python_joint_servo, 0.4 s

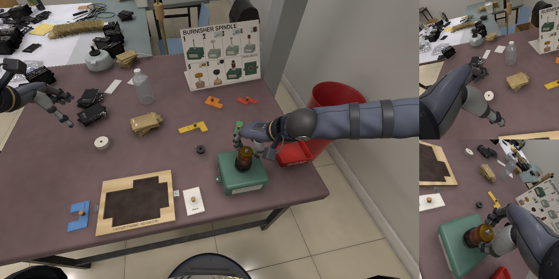R joints 96 46 -123 116 56 -30 38, 474 -109 184, 0 0 -100, 64 77 0, 42, tips 15 18 124, 24 75 126, 6 75 126, -10 40 66, -22 39 60. L joints 87 90 -93 111 71 -44 63, 520 420 308, 18 -38 -91, -90 -43 0, 96, tips 15 12 123, 21 -106 124, 4 -106 125, -13 -107 122, -28 -104 102. Torso joints 793. Base. Head 2 53. Camera 124 2 711, 60 2 -80, 3 -100 0
right.servo_j([1.683, 0.807, -2.148, 2.025, 0.981, -0.515, 0.670])
right.gripper.move(0.042)
right.move_thumb(0.015, 0.018, 0.124)
right.move_index(0.024, 0.075, 0.126)
right.move_middle(0.006, 0.075, 0.126)
right.move_ring(-0.010, 0.040, 0.066)
right.move_little(-0.022, 0.039, 0.060)
left.servo_j([1.524, 1.572, -1.618, 1.940, 1.239, -0.768, 1.102])
left.gripper.move(0.096)
left.move_thumb(0.015, 0.012, 0.123)
left.move_index(0.021, -0.106, 0.124)
left.move_middle(0.004, -0.106, 0.125)
left.move_ring(-0.013, -0.107, 0.122)
left.move_little(-0.028, -0.104, 0.102)
torso.move(0.793)
base.move(0.000, 0.000, 0.000)
head.move(0.027, 0.931)

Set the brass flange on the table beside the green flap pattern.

right.servo_j([1.677, 0.809, -2.147, 2.024, 0.973, -0.513, 0.673])
right.gripper.move(0.020)
right.move_thumb(0.016, 0.033, 0.122)
right.move_index(0.023, 0.068, 0.124)
right.move_middle(0.006, 0.067, 0.124)
right.move_ring(-0.010, 0.040, 0.063)
right.move_little(-0.021, 0.039, 0.058)
left.servo_j([1.524, 1.572, -1.618, 1.941, 1.238, -0.769, 1.103])
head.move(0.026, 0.929)
